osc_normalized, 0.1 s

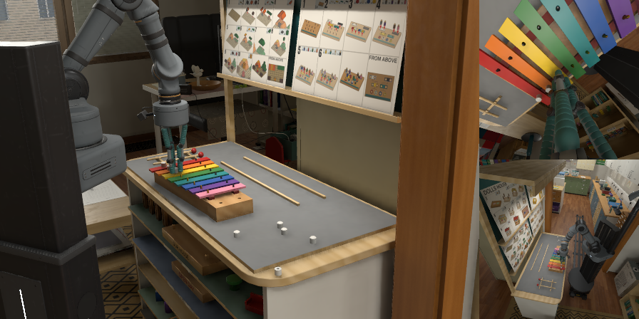R 424 -32 82, 0 0 -100, -57 -82 0, 13. Base. Camera -839 -883 586, 85 43 -31, 44 -90 -4

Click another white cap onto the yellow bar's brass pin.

[0.001, 0.000, -0.015, 0.000, 0.000, 0.000, 0.88, 0.000, 0.000, 0.000]
